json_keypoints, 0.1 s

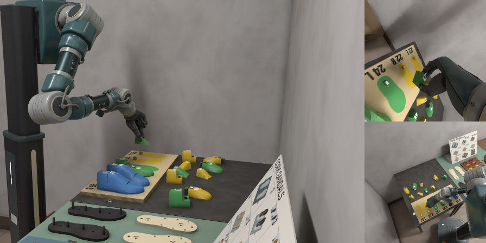R 307 -181 125, 30 -31 -90, 72 70 0, 23, tips 15 27 124, 24 67 125, 6 65 125, -10 43 56, -22 42 51. Base. Camera -672 -1260 511, 74 64 -21, 66 -75 4
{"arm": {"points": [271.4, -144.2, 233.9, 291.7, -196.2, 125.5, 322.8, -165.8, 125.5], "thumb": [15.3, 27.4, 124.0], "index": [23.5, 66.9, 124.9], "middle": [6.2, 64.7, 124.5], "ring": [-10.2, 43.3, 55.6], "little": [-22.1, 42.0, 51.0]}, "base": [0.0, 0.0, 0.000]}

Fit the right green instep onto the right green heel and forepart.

{"arm": {"points": [270.7, -144.2, 234.2, 296.5, -191.0, 125.8, 316.9, -171.1, 125.8], "thumb": [17.1, 45.3, 118.8], "index": [22.3, 56.8, 122.1], "middle": [5.4, 57.0, 121.1], "ring": [-10.3, 43.6, 55.4], "little": [-21.7, 42.0, 51.0]}, "base": [-17.6, 0.5, -0.105]}
